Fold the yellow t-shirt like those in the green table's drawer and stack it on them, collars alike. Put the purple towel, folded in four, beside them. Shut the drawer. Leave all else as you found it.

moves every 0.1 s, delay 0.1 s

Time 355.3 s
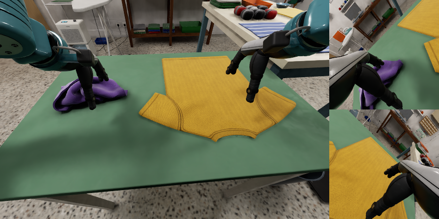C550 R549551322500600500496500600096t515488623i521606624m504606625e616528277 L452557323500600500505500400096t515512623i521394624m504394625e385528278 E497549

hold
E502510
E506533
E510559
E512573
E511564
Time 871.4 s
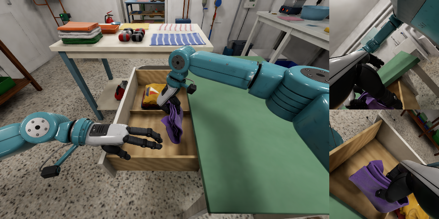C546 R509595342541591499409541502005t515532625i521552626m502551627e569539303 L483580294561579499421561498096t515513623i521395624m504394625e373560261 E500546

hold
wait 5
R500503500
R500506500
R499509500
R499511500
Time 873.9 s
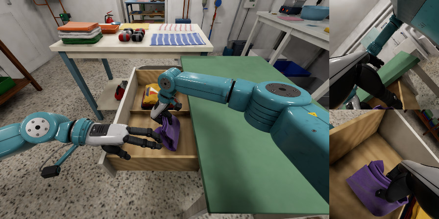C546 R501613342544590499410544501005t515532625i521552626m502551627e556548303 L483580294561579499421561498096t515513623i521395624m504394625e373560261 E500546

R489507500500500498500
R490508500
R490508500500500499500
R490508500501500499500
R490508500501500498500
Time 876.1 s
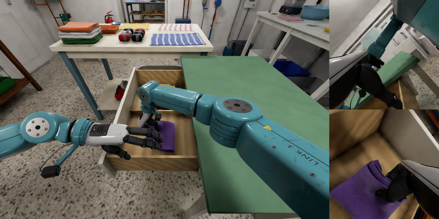C546 R486625340549587503413549494005t516532625i521551626m502551627e537556299 L483580294561579499421561498096t515513623i521395624m504394625e373560261 E500546

R497508499
R498509499500500501500
R498509499
R498508500
R498506500
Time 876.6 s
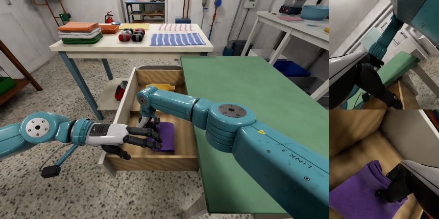C546 R485629340548588503412548494005t516532625i521552626m502551627e535558297 L483580294561579499421561498096t515513623i521395624m504394625e373560261 E500546

R499504500500500501500
R500502500
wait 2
Rt503533487
Rt502524492i499486494m502495496
Rt500507498i500503499m501508499
Rt499495500i499514500m501515499
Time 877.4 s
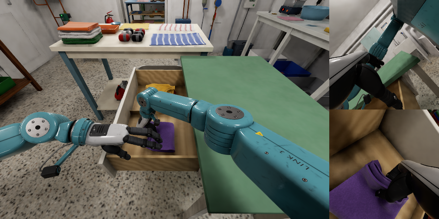C546 R485630339547588503412547494006t516532625i522553626m502552627e534559297 L483580294561579499421561498096t515513623i521395624m504394625e373560261 E500546

Rt499492500i499516499m502512499
Rt499491500i499513498m502512499
Rm501506499
Rt500499500i500501500m500502500
Ri500498501
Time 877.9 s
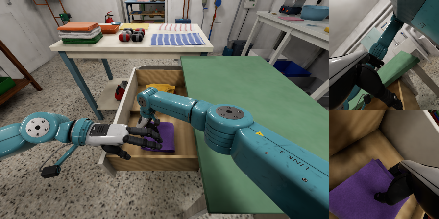C546 R485630339547588503412547494031t515524624i521571625m504570625e534559297 L483580294561579499421561498096t515513623i521395624m504394625e373560261 E500546

hold
Rt500501500
hold
R498500500499500501500
R496499501499499504500
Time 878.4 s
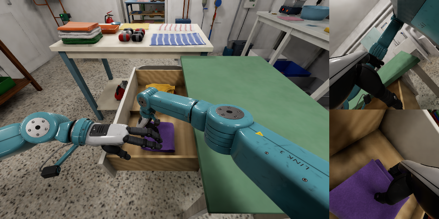C546 R484630340546589503412547494029t515525625i521568626m504569625e534559297 L483580294561579499421561498096t515513623i521395624m504394625e373560261 E500546

R493498500500499507500
R490497500500500509500
R488497500499500510500
R487497501499500511500
R488497501499500510500
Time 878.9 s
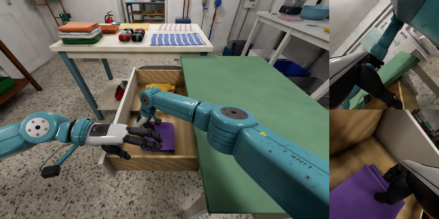C546 R478629340531595502405531493029t515525625i521568626m504569625e538561297 L483580294561579499421561498096t515513623i521395624m504394625e373560261 E500546

R488497500499500510500
R488496500499500509500
R488495500499500509500
R489493500499500508500
R491491500499500507500
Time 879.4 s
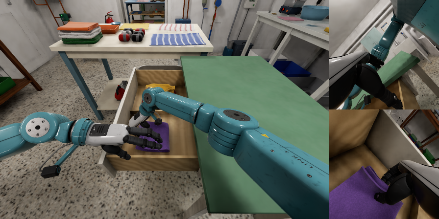C546 R471627340515599500401515493029t515525625i521568626m504569625e539562297 L483580294561579499421561498096t515513623i521395624m504394625e373560261 E500546

R494489500500500506500
R497487500
R499486500
R500486500e506491505
R501486500500500501500e507491505
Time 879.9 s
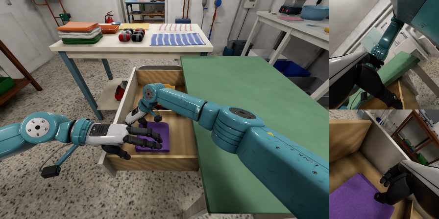C546 R469620340510600501401510493029t515525625i521568626m504569625e542560299 L483580294561579499421561498096t515513623i521395624m504394625e373560261 E500546

R501486500e506491504
R500485500e504490504
R500486500499500501500e504490504
R501486501e505491503
R501486500e504492503
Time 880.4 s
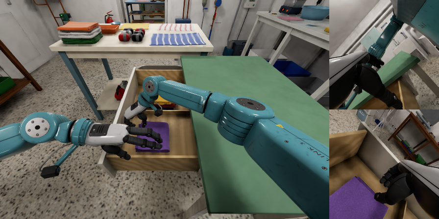C546 R470612340508600500401508493029t515525625i521568626m504569625e545555301 L483580294561579499421561498096t515513623i521395624m504394625e373560261 E500546

R500486500e503493501
R501487500500500501500e504493502
R501487500e504494502
R501490500
R500494500
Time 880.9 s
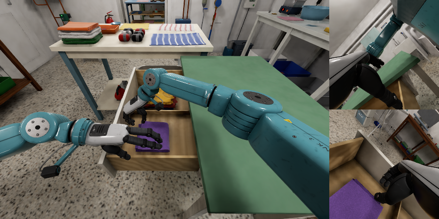C546 R470605340507600500400507493029t515525625i521568626m504569625e547552302 L483580294561579499421561498096t515513623i521395624m504394625e373560261 E500546

hold
hold
hold
R500492500t500496500i500504500m500504500 L495500502500499500500t500491501i500504501m500505500
R501483499500500501500t500491500i500510500m500509500 L490499503500498500500t500485501i500510501m500511500
R502474499t500486500i500514500m500514500e508484503 L485498505500497501500t500485501i500512501m500513500
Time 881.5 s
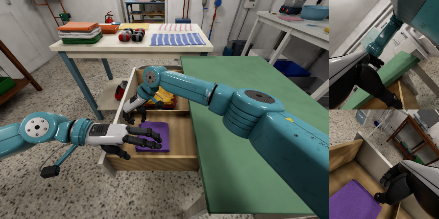C546 R470602340506600500400506493033t515523625i521571626m504571625e548550302 L481579294561579500421561498095t515507624i521398625m504397625e371559259 E500546

R503470499500500501500t500483500i500517500m500516500e509481503 L482498507501496502500t500487500i500511500m500513500
R504468499500500501500t500482500i500517500m500517500e509482503 L481499508501495502500t500487500i500511500m500512500
R505468499499501502500t501482500i500517500m500518500 L481500508500496501500t500487500i500511500m500512500
R509470499500503502500t501483499i500516499m500518500 L479500510500496501500t500487500i500511500m500512500
R513474498500504502500t500488498 L476501513500495501500t500489500i500511500m500512500
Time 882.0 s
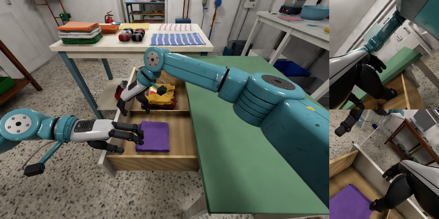C546 R472586339503600500400503494086t515497625i521598626m504597626e554541304 L471579298559580505420560492054t515486624i521417626m504417625e367554252 E500546

R517478497500506502500i500505498 L475502516500494501500t500491500i500512500m500512500
R520482496499508502500 L474503518500494501500t500491500i500513500m500512500
R521484496500509502500 L474504519500494501500t500491500i500513500m500512500
R522485496500509502500 L474504519500494500500t500491500i500507500m500505500
R522485496500508502500e529490495 L474504519500495500500t500497500i500506500m500505500
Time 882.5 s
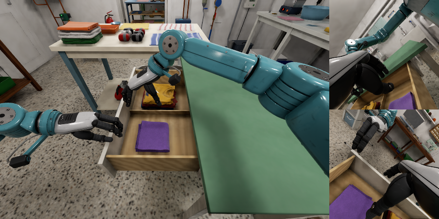C546 R482575337500600501400500508096t515488623i521602625m504606626e569537303 L458580308557581511421558484020t515471624i521436626m504436625e365550247 E500546

R522485496500508502500 L474504519500495501500t500497500
R522485496500509502500 L475504519500494501500t500497499i500506499
R523486497499509502500 L475505520500494501500t500498500i500501500
R524487497500509502500 L476507520500494500500i500499500
R526489495500510502500 L479509519500494500500i500498500
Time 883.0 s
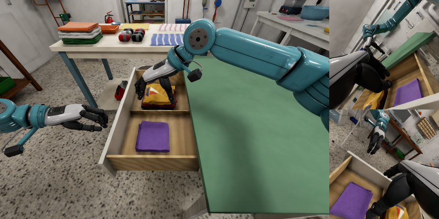C546 R494567335496600501403496524096t515488623i521602626m504606626e584533299 L444583319555582517422558476011t515466624i521441626m504439625e365550246 E500546

R529492495501511503500 L482511518501494499500
R531494495501512503500e535496483 L484512518501495498500e502505504
R533496494501512503500e534496481 L485514518501495497500
R533496494501512503500 L486514518502495497500
R533496495501512503500 L487515518502495498500e505517503
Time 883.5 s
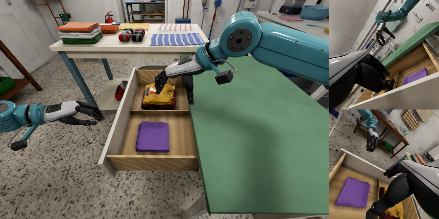C546 R510563332491599505411489544096t515488623i521602626m504606626e603531289 L434589329557579523428561469012t515467625i521440625m504439625e366554248 E500546

R532496495501512503500 L487515518501495498500e507520504
R532497494501513503500 L488516517501495498500e508522504
R533498494501513503500 L491517517501494498500e509522504
R533498495502512502500 L495519516501495498500e511525505
R532498495502511502500 L499521514502496498500e512525505
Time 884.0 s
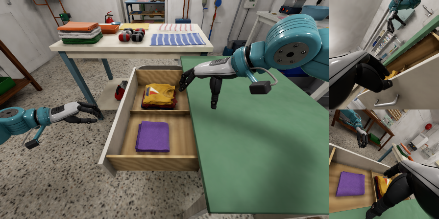C546 R528561329487598511425483564096t515488623i521602626m504606626e617532275 L429598339558576531434565463012t515466625i521440625m504439625e371567251 E500546

R532499496502511502500 L503523512502497498500e515527505
R533500496503511502500 L506524511501497498500e518528504
R533501495503510502500 L509526510501496498500e518526505
R532501495502510502500 L509525510501496499500
R524500497501508502500 L507519508
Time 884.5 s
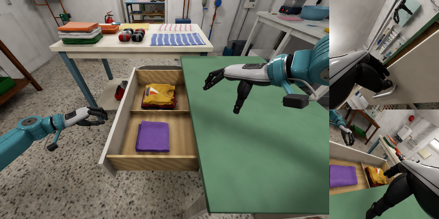C546 R546561327486597519440476576096t515488623i521602626m504606626e627534258 L431611346559572536439569461012t515466625i521440625m504439625e380580253 E500546

R516499498501505501500 L505512505501499499500
R508500499501503500500 L502506503
L500502501500499500500
L500500500
hold
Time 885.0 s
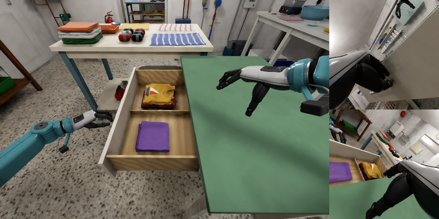C546 R552561326486597522446474580096t515488623i521602626m504606626e629535253 L433615348559572538440570461012t515466625i521440625m504439625e382583254 E500546

L501500500
L504499501
L507499501500501501500
L508499500
L508499500500500500500
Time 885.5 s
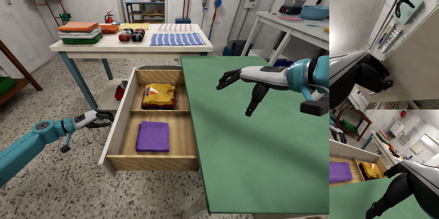C546 R552561326486597522446474580096t515488623i521602626m504606626e629535253 L435615348558572538439569461012t515466625i521440625m504439625e382583255 E500546

L508500500
L508500500
L507500500
L508500500
L510501499
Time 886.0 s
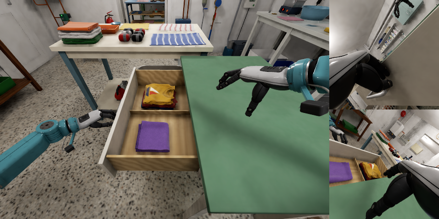C546 R552561326486597522446474580096t515488623i521602626m504606626e629535254 L439615348558572538439569461011t515466625i521442625m504439625e383584255 E500546

L512501499
L513501499i501497501
L514501499i501496501
L517501499
L519501499i501495501
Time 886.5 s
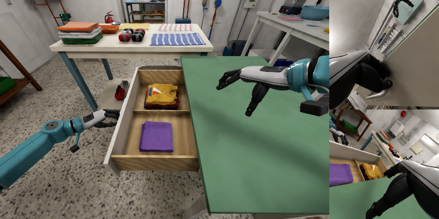C546 R552561326486597522446474580096t515488623i521602626m504606626e629535254 L445615348558572538440569461011t515467625i521442625m504439625e384585255 E500546

L521501499e502501504
L523500499
L524500499i500495502
L525500499
L526500499
